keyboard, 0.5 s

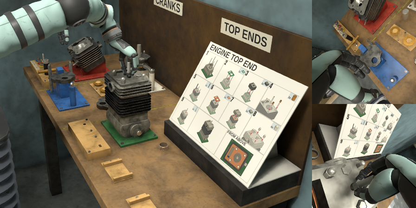R -81 468 1191, 1 100 0, 83 -1 -55, 6, tips 9 29 104, 20 49 104, 5 45 104. L -330 430 1402, 19 91 -38, 42 -42 -80, 32, tips 13 -16 105, 20 -61 105, 5 -62 105. Base. Camera 1477, 1 44 90, 100 -2 0

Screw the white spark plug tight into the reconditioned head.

R> a2 f1 s1 x6 thumb 1 0 0
